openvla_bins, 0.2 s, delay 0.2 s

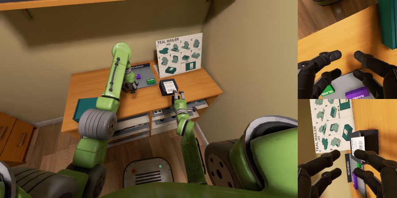R 175 -25 695, 3 -63 77, 0 77 64, 22, tips 19 -19 147, 18 19 146, -18 19 147, -18 -19 147. L -119 -60 683, 0 56 83, -99 -14 9, 20, tips 19 18 146, 18 -18 147, -18 -18 147, -18 19 147. Base. Camera 1468, 0 -57 -82

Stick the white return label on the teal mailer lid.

129 132 154 140 127 127 45 128 128 128 128 128 128 128 128 128 128 128 128 128 128 128 128 128 128 40 128 128 128 128 128 128 128 128 128 128 128 128 128 128 128
